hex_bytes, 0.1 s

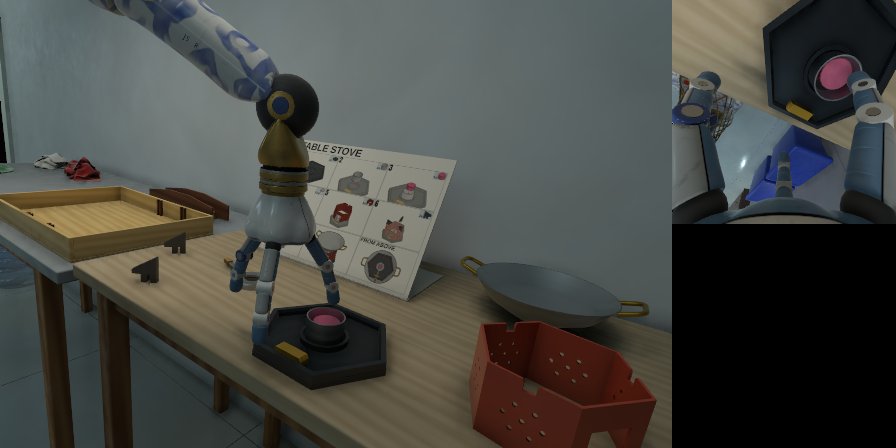R -56 237 487, 1 100 0, 81 -1 -58, 142, tips 0 -82 146, 71 41 147, -71 41 147. Base. Camera 312, 2 24 97, 100 -10 0

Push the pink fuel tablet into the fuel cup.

800800800800800800005800800800800800800800800800800800800
